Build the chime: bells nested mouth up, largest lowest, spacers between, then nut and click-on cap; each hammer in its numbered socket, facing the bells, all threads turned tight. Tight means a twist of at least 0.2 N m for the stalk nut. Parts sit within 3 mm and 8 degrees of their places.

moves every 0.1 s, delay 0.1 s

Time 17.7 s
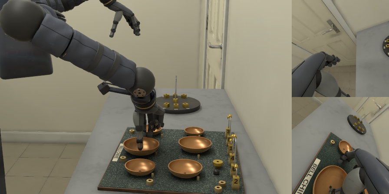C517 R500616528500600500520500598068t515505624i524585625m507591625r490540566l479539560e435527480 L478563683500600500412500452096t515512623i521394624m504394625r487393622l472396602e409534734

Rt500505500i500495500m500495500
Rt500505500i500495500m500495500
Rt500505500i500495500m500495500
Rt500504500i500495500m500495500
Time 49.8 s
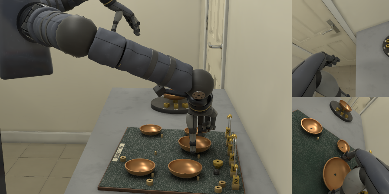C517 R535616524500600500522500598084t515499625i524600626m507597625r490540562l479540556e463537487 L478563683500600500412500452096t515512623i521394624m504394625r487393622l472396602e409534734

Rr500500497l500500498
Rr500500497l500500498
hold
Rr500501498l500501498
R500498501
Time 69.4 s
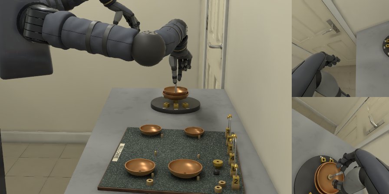C517 R528595631500600500521500598036t515522625i524574625m506572625r490540560l479540554e503551530 L478563683500600500412500452096t515512623i521394624m504394625r487393622l472396602e409534734

R488462471t500481500i500514500m500520500r500501503l500500503
R485470460i500508500r500500502
R486479452t500496500l501500501
R489486448r500500501l501500501
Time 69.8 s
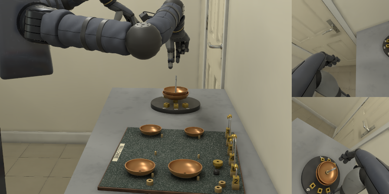C517 R524579619501600500521500598088t515496625i524597625m506599625r490540565l478539559e498545520 L478563683500600500412500453096t515512623i521394624m504394625r487393622l472396602e409534734

R493492446
R496495445
R498498445
R499500445
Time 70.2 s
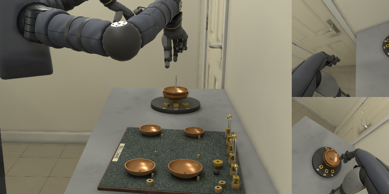C517 R521574597501600500521500598090t515494625i524599626m506599625r490540566l479539559e485542502 L478563683500600500412500453096t515512623i521394624m504394625r487393622l472396602e409534734

R499500445
R499500445
R499500445
R499500445
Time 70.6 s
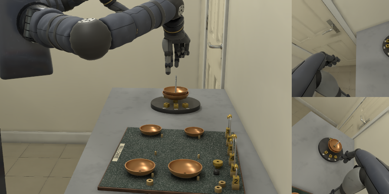C517 R520574573501600500521500598090t515494625i524599626m506599625r490540566l479539559e468538489 L478563683500600500412500453096t515512623i521394624m504394625r487393622l472396602e409534734

R499500445e468497486
R499500445e469497489
R500500445e472497491
R499501444e478498494
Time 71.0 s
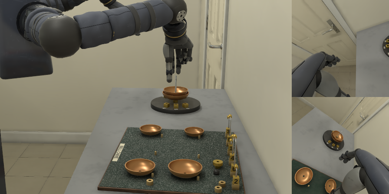C517 R520574550501600501521499598090t515494625i524599626m506599625r490540566l479539559e453536483 L478563683500600500412500452096t515512623i521394624m504394625r487393622l472396602e409534734

R499500445
R499501445
R500505446
R502509447
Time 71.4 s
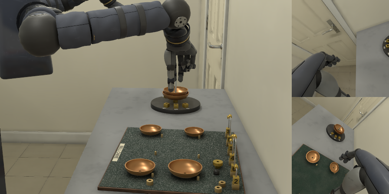C517 R520574526501600501521499598090t515494625i524599626m506599625r490540566l479539559e444535480 L478563683500600500412500452096t515512623i521394624m504394625r487393622l472396602e409534734

R504517449499500501500
R505525452
R507534459
R509540465
